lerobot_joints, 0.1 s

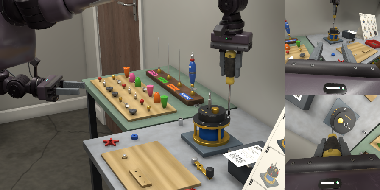R joints 113 57 -124 63 -83 17 80, 527 -502 237, -1 0 -100, -24 97 0, 33. L joints -28 31 -38 121 -13 11 1, 297 -77 162, 50 -87 0, -87 -50 0, 49. Torso joints 785. Base. Camera -629 -1207 693, 69 63 -36, 67 -75 -4
{"right_j1.pos": 113.5, "right_j2.pos": 56.5, "right_j3.pos": -124.1, "right_j4.pos": 63.2, "right_j5.pos": -83.3, "right_j6.pos": 17.5, "right_j7.pos": 80.1, "right_grip.pos": 30, "left_j1.pos": -27.9, "left_j2.pos": 30.9, "left_j3.pos": -37.9, "left_j4.pos": 120.5, "left_j5.pos": -12.9, "left_j6.pos": 11.1, "left_j7.pos": 1.4, "left_grip.pos": 45, "t1.pos": 784.8, "forward.pos": 0.0, "left.pos": 0.0, "turn_left.pos": 0.0}

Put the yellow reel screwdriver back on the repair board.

{"right_j1.pos": 114.7, "right_j2.pos": 57.9, "right_j3.pos": -124.1, "right_j4.pos": 64.4, "right_j5.pos": -84.4, "right_j6.pos": 16.8, "right_j7.pos": 79.6, "right_grip.pos": 0, "left_j1.pos": -27.9, "left_j2.pos": 30.9, "left_j3.pos": -37.9, "left_j4.pos": 120.5, "left_j5.pos": -12.9, "left_j6.pos": 11.1, "left_j7.pos": 1.3, "left_grip.pos": 45, "t1.pos": 784.9, "forward.pos": 0.1, "left.pos": -0.1, "turn_left.pos": 0.0}
